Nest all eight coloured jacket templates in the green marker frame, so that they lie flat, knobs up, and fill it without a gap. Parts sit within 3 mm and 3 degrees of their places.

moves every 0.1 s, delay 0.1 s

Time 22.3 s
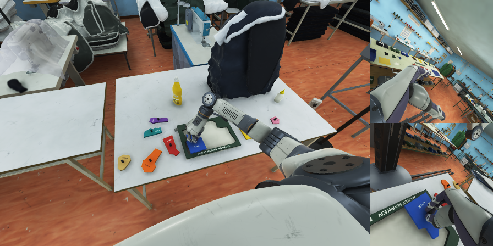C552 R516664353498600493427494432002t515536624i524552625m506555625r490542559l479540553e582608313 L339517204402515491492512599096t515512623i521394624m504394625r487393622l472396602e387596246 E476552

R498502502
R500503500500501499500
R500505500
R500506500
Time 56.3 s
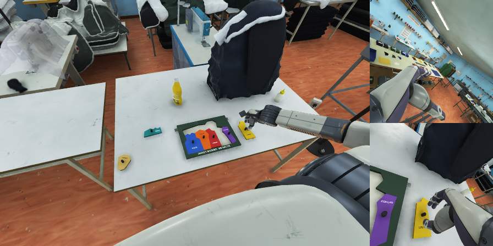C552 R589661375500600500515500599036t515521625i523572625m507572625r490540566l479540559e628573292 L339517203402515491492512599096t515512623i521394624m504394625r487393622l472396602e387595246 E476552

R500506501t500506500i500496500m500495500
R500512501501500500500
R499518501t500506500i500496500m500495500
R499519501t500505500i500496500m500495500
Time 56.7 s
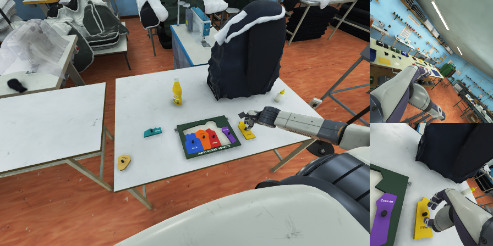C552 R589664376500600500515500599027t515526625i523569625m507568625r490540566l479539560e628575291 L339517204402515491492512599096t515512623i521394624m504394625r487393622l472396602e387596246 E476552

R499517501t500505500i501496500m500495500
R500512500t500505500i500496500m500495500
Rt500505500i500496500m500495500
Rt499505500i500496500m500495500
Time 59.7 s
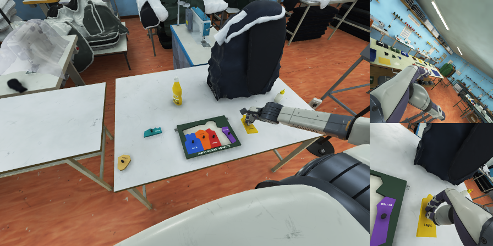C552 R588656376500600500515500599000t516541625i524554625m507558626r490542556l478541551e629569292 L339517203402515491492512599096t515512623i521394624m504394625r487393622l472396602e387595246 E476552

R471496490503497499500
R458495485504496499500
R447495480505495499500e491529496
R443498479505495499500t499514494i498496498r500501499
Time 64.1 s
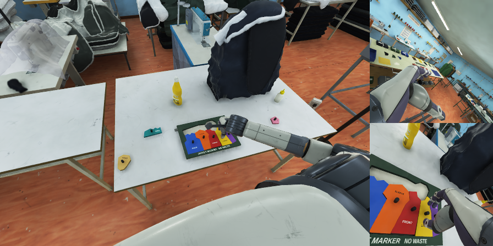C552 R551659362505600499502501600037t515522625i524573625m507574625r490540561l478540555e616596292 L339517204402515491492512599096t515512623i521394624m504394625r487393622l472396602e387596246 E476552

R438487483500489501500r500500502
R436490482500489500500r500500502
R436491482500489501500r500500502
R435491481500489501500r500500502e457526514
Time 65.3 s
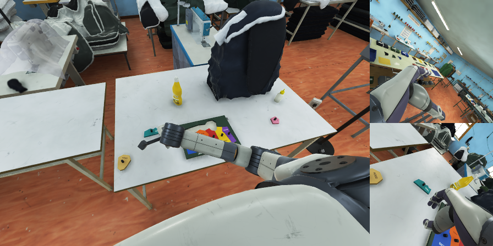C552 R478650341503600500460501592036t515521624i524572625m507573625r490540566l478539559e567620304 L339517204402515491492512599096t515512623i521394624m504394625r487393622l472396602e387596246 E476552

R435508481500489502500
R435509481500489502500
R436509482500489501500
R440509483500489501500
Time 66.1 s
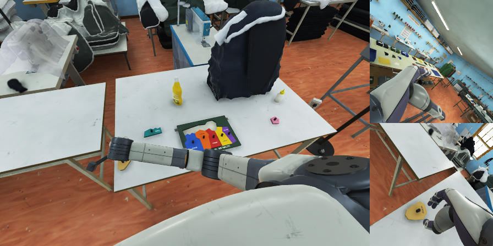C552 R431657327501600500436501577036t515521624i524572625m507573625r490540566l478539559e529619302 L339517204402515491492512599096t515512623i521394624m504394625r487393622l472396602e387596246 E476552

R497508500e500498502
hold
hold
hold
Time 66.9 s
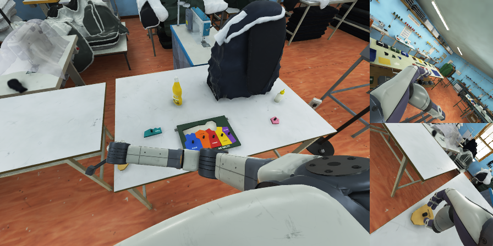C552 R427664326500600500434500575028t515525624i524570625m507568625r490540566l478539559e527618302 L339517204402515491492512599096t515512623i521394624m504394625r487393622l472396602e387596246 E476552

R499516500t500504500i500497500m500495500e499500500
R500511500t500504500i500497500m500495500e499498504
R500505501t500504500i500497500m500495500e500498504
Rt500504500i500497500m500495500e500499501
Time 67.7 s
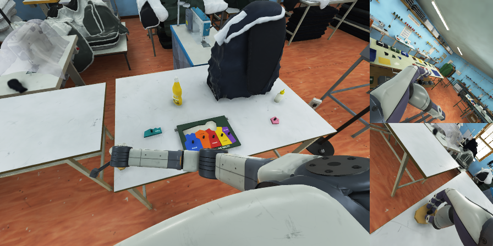C552 R427670326499600500434500575010t516534624i524563626m507557626r490540566l478539559e527618302 L339517203402515491492512599096t515512623i521394624m504394625r487393622l472396602e387596246 E476552

Rt499503500i500494500
Rt499500500i500494500
Ri500494500
Ri500493499
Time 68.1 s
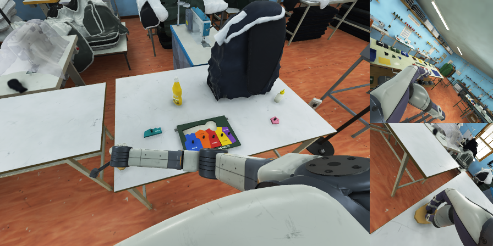C552 R427670326499600500434500575006t515536625i524556626m507557626r490540566l478539559e527618302 L339517204402515491492512599096t515512623i521394624m504394625r487393622l472396602e387596246 E476552

Rt500506499i499498499m499497499
Rt501512496i499497498m499495497r500500498l501501498
Rt502516494i498495497m499492496r500500497l501501497
R500499500t501510497i499495498m500495498e500497506
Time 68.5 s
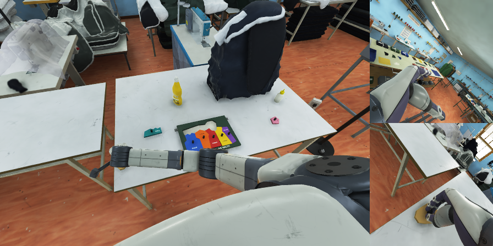C552 R427670326500600500434500575002t515538624i524554625m506556625r490540565l479539558e527618302 L339517204402515491492512599096t515512623i521394624m504394625r487393622l472396602e387596246 E476552

R500496500m500494498r500500497l501501498e500496507
R500492500t500508498r500500497l501501498e500496506
R500486500l500500498
R500479500t500509497r500500497l500500498
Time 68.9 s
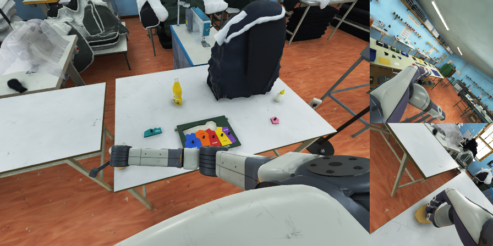C552 R427668326500600500434500575002t515538624i524554625m506556626r490540561l479540555e527617304 L339517203402515491492512599096t515512623i521394624m504394625r487393622l472396602e387596246 E476552

R500475500
R500476500t500510496r500501497l500501498
R500482500t500511496i499495498m500494497l500501498
R499488500t500513496m500493497
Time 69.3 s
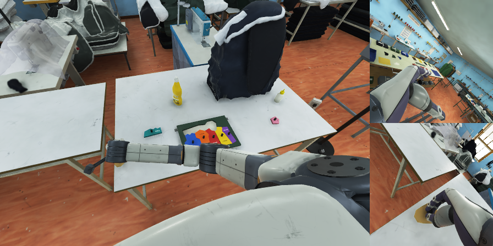C552 R427659326499600500434500575001t515538624i524554625m506556626r490541558l478541553e528616306 L339517203402515491492512599096t515512623i521394624m504394625r487393622l472396602e387596246 E476552

R499494500t500513495m500493496r500501499l500501499
Rl500501499
Rm499492496r499501499
Ri498494498r499501499
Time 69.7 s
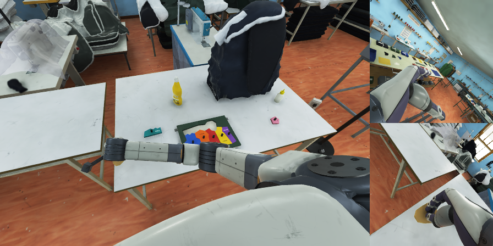C552 R427657326499600500434500575001t515539624i524553625m507556625r490542557l478542551e527615307 L339517204402515491492512599096t515512623i521394624m504394625r487393622l472396602e387596246 E476552

hold
R503500501
R507499503
R516498507500499499500
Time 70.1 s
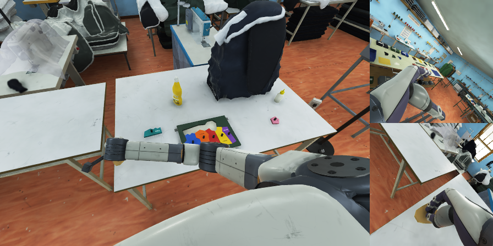C552 R428657327499600500434500575001t515538624i523553625m506556625r490542556l478542551e528615307 L339517204402515491492512599096t515512623i521394624m504394625r487393622l472396602e387596246 E476552

R526496512501497499500
R538494519501495500500e540499517
R549493524502494500500e551496519
R556492527502494499500e558493519
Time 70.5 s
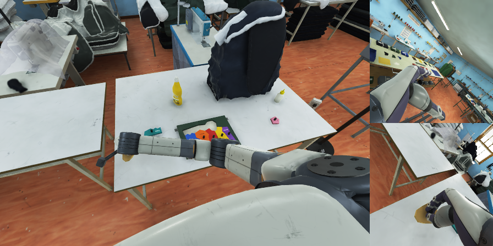C552 R439655332500600501431499572001t515538624i523553625m506556625r490542556l478542551e537615311 L339517203402515491492512599096t515512623i521394624m504394625r487393622l472396602e387596246 E476552

R559493527502493499500e561489515
R560494528502492499500e563485513
R560494528502492499500e562481510
R561495528502493499500e561478507
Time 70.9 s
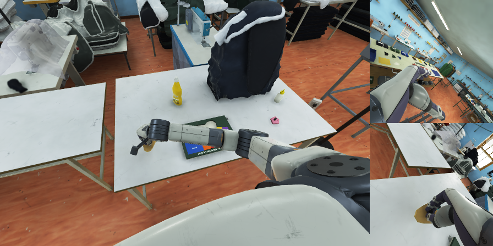C552 R462652343501600505424497565001t515538624i523553625m506556625r490542556l478542551e561611317 L339517203402515491492512599096t515512623i521394624m504394625r487393622l472396602e387596246 E476552

R561496529502493500500
R561498529502494500500
R560498529501494500500
R560500528501495500500t499512496i499495498r500501500
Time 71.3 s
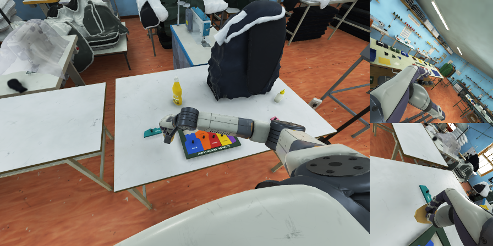C552 R486651355500600508419496558001t515538624i523553625m506556625r490542556l478542551e584602319 L339517203402515491493512599096t515512623i521394624m504394625r487393622l472396602e387596246 E476552

R560502529501495500500
R560504528502495499500
R560506528502494499500
R560508528502494500500
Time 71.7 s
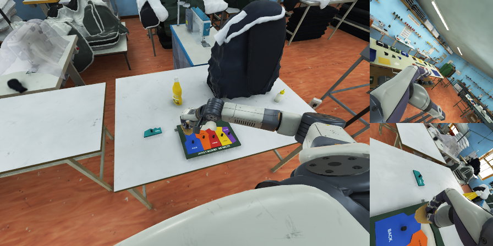C552 R510652366500600510414495552001t514538624i524553625m506556625r490543556l478542551e602590316 L339517203402515491492512599096t515512623i521394624m504394625r487393622l472396602e387596246 E476552

R559509528502494500500
R556509527502494500500
R549509524502494500500
R538511518501495500500
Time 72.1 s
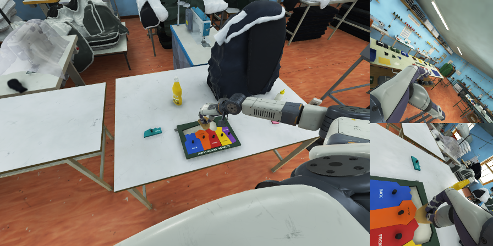C552 R533655377499599512411494544001t514538624i524553625m506556625r490543556l478542551e612579313 L339517203402515491492512599096t515512623i521394624m504394625r487393622l472396602e387596246 E476552

R525515511
R515517506
R507516502
R502511501
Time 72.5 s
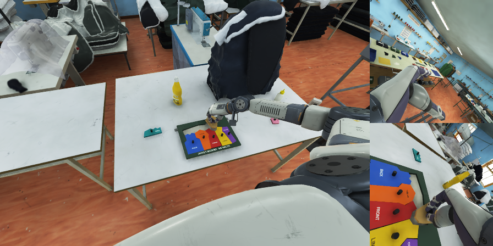C552 R542661382499599513409494541001t514538624i524553625m506556625r490543556l478542551e613579312 L339517203402515491492512599096t515512623i521394624m504394625r487393622l472396602e387596246 E476552

R500506500
hold
hold
hold
R499500500501500501500e500497502
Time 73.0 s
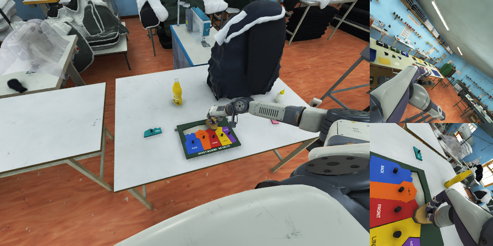C552 R543663382499599513409494541001t514538624i524553625m506556625r490543556l478542551e613581312 L339517203402515491492512599096t515512623i521394624m504394625r487393622l472396602e387596246 E476552

R499501500
R499504500
R500506500
R500506500
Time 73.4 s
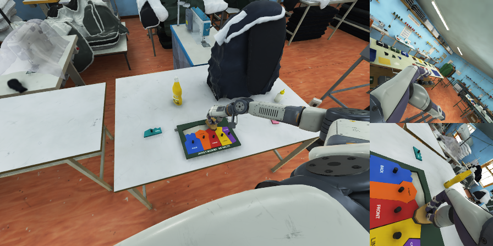C552 R542664382498599514409492541001t514538624i524553625m506556625r490543556l478542551e613580312 L339517203402515491492512599096t515512623i521394624m504394625r487393622l472396602e387596246 E476552

R500504500
R500502498
R500501497
R500501496
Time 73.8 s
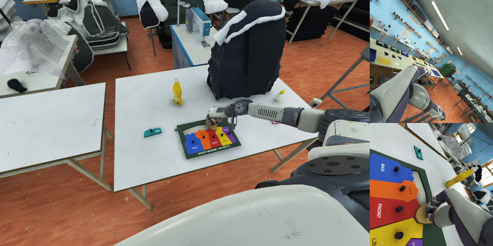C552 R542666382498599514409492541001t514538624i524553625m506556625r490543556l478542551e612581312 L339517203402515491492512599096t515512623i521394624m504394625r487393622l472396602e387596246 E476552

R500501496
R500501498498500500500
R500502500496500499500
R499503501494500499500
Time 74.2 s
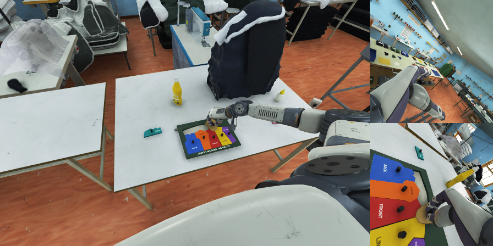C552 R542666381498599512409493541001t514538624i524553625m506556625r490543556l478542551e612581312 L339517204402515491492512599096t515512623i521394624m504394625r487393622l472396602e387596246 E476552

R499503502494500499500
R500503502494499499500
R501502502495500498500
R501502501
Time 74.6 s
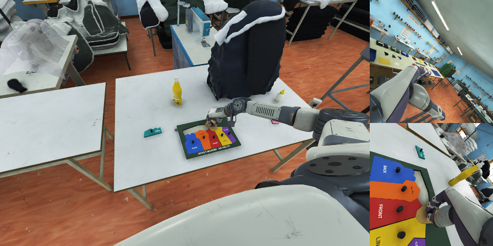C552 R542668381500600504409498541001t514538624i524553625m506556625r490543556l478542551e610583313 L339517204402515491492512599096t515512623i521394624m504394625r487393622l472396602e387596246 E476552

R501501501
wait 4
Rt500509497i499497499m500493497
R500500500t500503499i500499500m500498499
R500499500t500499500i500501500m500501500
R500498500t500497500i500503500m500503500
R500494500t500495500i500505500m500505500
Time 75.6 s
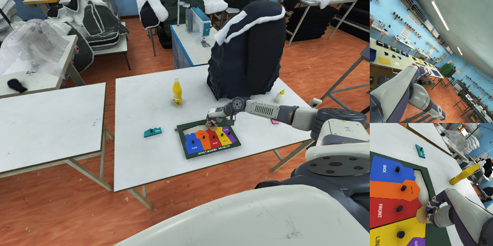C552 R543668381501600503409500542003t514537624i524554625m506557626r490543556l478542551e609583314 L339517204402515491492512599096t515512623i521394624m504394625r487393622l472396602e387596246 E476552

R499488500t500484500i500519500m500516499r500498503l501498503
R495477500500499500500t500486500i500519499m500517499r500499503l500499503
R487470499499498500500i500512500m500510500r500498507l500499504
R469472497499494500500t501497500i500503500m500502500r500500504l500499502
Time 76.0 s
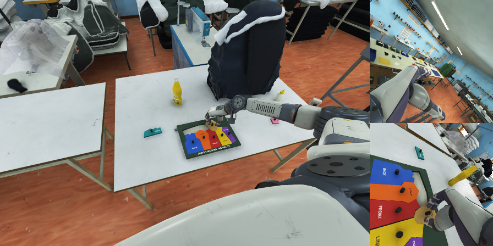C552 R542663381501600503409500541030t514525624i524569625m506571625r490542558l478541553e610581314 L339517204402515491492512599096t515512623i521394624m504394625r487393622l472396602e387596246 E476552

R452481495499489500500m500498500r500500504l501498504
R439487493499487501500r500500502l501499504
R436490493500486500500r500500502e466512522
R434493493500486500500r500500502e461511523
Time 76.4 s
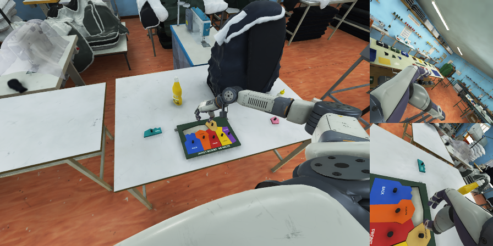C552 R526654379500600502405500530036t515522624i524573625m506573625r490541564l479539558e604582319 L339517203402515491492512599096t515512623i521394624m504394625r487393622l472396602e387596246 E476552

R434495493500486500500l500500501
R435498493499487500500r500499501
R434501493499487500500
R435504493499487500500
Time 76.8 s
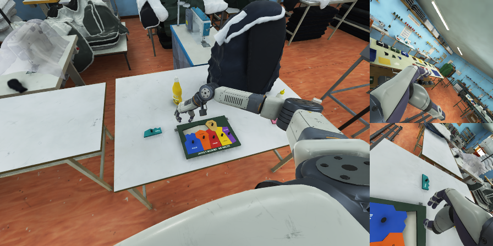C552 R500652376500600501401500511036t515522624i524573625m506572625r490541566l478539559e587587328 L339517204402515491492512599096t515512623i521394624m504394625r487393622l472396602e387596246 E476552

R435506492500487500500
R436507493500487500500e438505510
R438508493500487500500e436503507
R448510495500489500500e441502502
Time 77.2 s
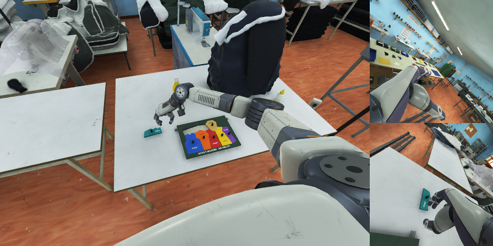C552 R474654373500600500400500493036t515522624i524573625m506572625r490540566l478539559e564591333 L339517204402515491492512599096t515512623i521394624m504394625r487393622l472396602e387596246 E476552

R461513495500491500500e451503498
R476512498
R489512498
R497508500
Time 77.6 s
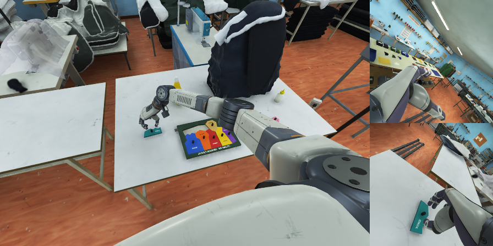C552 R457659371501600500402501481036t515522624i524573625m506572625r490540566l478539559e544592333 L339517204402515491492512599096t515512623i521394624m504394625r487393622l472396602e387596246 E476552

hold
hold
hold
R500506500t500505500i500496500m500496500
R500512500
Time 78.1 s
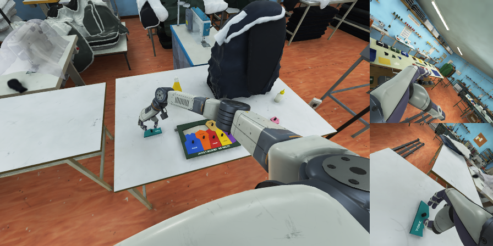C552 R456661371500600500402500481036t515522624i524573625m506572625r490540566l478539559e542592332 L339517204402515491492512599096t515512623i521394624m504394625r487393622l472396602e387596246 E476552

R499517500i500496500m500496500
R499518501t500504500i500496500m500496500
R500516500t500504500i500496500m500496500
R500512500i500496500m500496500
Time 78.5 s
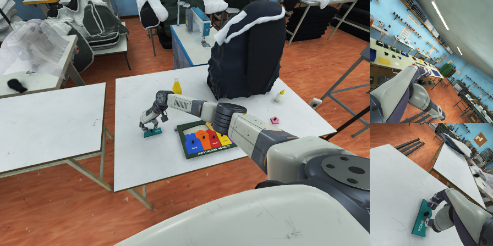C552 R456667372500600500402500481025t515527624i524568625m506567625r490540566l478539559e539594330 L339517204402515491492512599096t515512623i521394624m504394625r487393622l472396602e387596246 E476552

R500506500t500504500i500496500m500496500
Rt500504500i500496500m500496500
Ri500496500m500496500
Rt500504500i500496500m500496500
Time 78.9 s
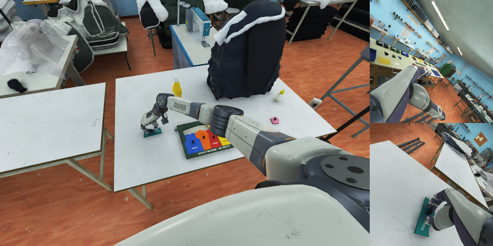C552 R456670371500600500402500481016t515532624i524563625m506562625r490540566l478539559e537595329 L339517203402515491492512599096t515512623i521394624m504394625r487393622l472396602e387596246 E476552

Rt499504500i500496500m500496500
Rt499504500i500496500m500496500
Rt500504500i500495500m500495500
Rt500505500i500495500m500501500
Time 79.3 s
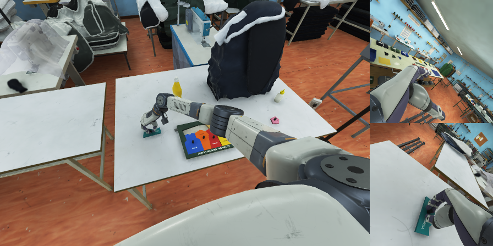C552 R456670371500600500402500481007t515536624i524558625m506558625r490540566l478539559e537595329 L339517203402515491492512599096t515512623i521394624m504394625r487393622l472396602e387596246 E476552

Rt500505500
Rt500505498i499498499m500497499
Rt501509496i498496498m500493498r500500497l501500498
Rt502511495i498494497m500492497
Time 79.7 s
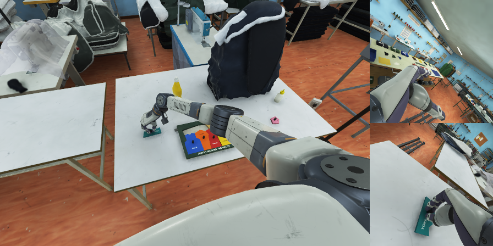C552 R456670371500600500402500481003t515538625i525555626m506558625r490540566l478539559e537595329 L339517204402515491492512599096t515512623i521394624m504394625r487393622l472396602e387596246 E476552

R500500500t502509497i499496498m500496498r500500497l501500497
R500499500t501510497i499495498m500496498r500500497
R500496500l501500498
R500492500m500495498r500500497l500500498
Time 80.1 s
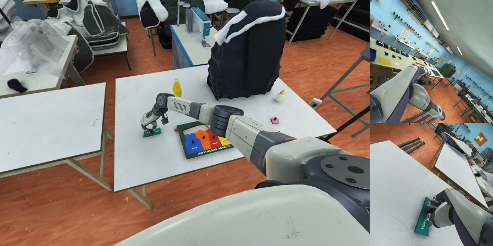C552 R456670371500600500402500481002t515539624i524555625m506556625r490540562l479539556e537595329 L339517204402515491492512599096t515512623i521394624m504394625r487393622l472396602e387596246 E476552

R500485500l500500498
R500479500t501511496r500501497l500500498
R500476501r500501497l500501498
R500477500l500501498
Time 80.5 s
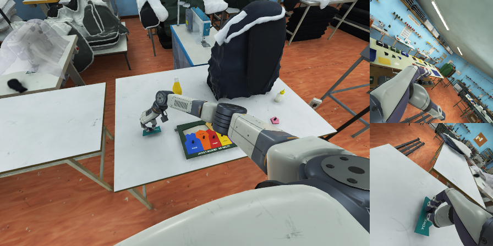C552 R456664371500600500402500481001t515539624i524555625m507556625r490540559l479539554e540594331 L339517204402515491492512599096t515512623i521394624m504394625r487393622l472396602e387596246 E476552

R500482500t501512496i498494498m499494497r500501498
R500487500499499501500t502513495i498493498m499493497l500501499
Rr500501499l500501499
Rr499501499
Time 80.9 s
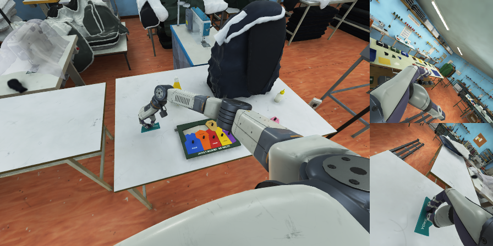C552 R456657371500600500402500481001t515539624i524555625m506556625r490541557l478541552e543592333 L339517203402515491492512599096t515512623i521394624m504394625r487393622l472396602e387596246 E476552

Rr499502499l500501499
hold
hold
R502500500500504499500
R505499500500508499500
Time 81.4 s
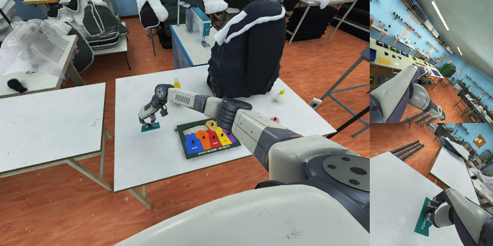C552 R456657371500600500402499480001t515539624i524555625m506556625r490543556l478542551e543592333 L339517203402515491492512599096t515512623i521394624m504394625r487393622l472396602e387596246 E476552

R510498500499515500500e524499503
R514498500499522500500
R520498501499530500500
R523497501498536501500
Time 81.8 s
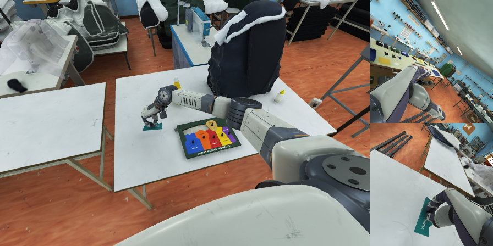C552 R460656372500600499400500504001t515539624i524555626m506556625r490543556l478542551e551591333 L339517203402515491492512599096t515512623i521394624m504394625r487393622l472396602e387596246 E476552

R525497501498539501500
R524497500497541501500
R523497500497542501500
R523497501498543502500
